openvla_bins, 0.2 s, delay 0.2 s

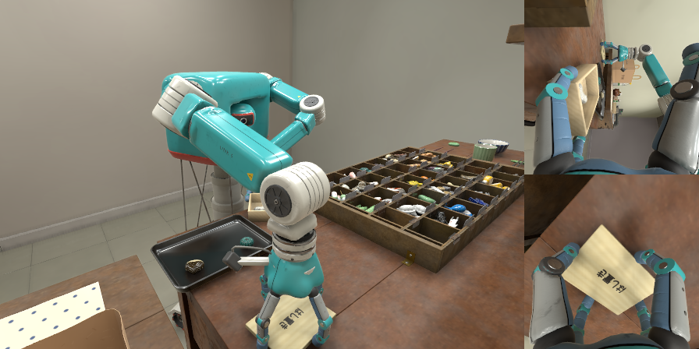R 47 223 428, 2 94 35, 73 -25 63, 111, tips 0 -63 124, 48 0 123, 0 61 123, -47 0 123. L 3 26 794, 1 39 -92, 69 -67 -28, 126, tips 0 98 105, 66 0 124, 0 -66 124, -102 0 102. Camera 373, -3 -94 -35

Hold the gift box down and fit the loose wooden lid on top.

127 106 131 128 122 126 193 128 128 128 128 128 128 128 128 128 128 128 128 128 128 128 128 128 128 255 128 128 128 128 128 128 128 128 128 128 128 128
